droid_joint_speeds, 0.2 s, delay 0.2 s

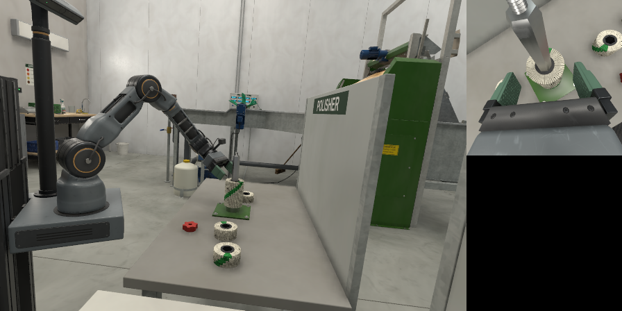R joints -21 35 100 -73 58 -53, 593 42 923, 48 -68 -55, -82 -57 -1, 94. Torso joints 439. Base. Camera 142 -941 1184, 43 89 -17, 90 -42 7

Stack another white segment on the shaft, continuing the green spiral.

[0.27, -0.15, -0.44, 0.45, 0.22, -0.30, 0.00, 0.000, 0.000, 0.000, 0.00]
